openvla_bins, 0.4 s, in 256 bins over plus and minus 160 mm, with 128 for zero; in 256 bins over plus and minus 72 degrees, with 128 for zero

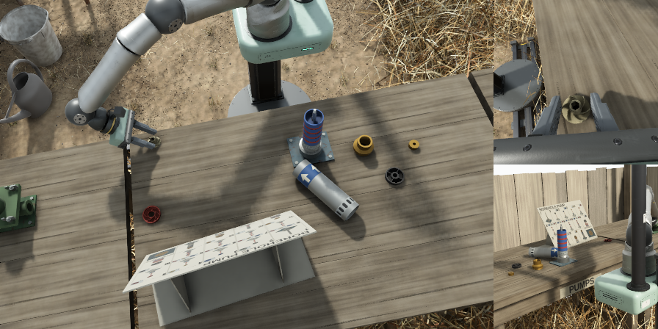R -296 -81 1297, 76 30 58, -1 89 -45, 40. Base. Camera 1124, -8 -45 -89

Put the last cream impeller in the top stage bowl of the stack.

128 128 128 128 128 129 0 128 128 128
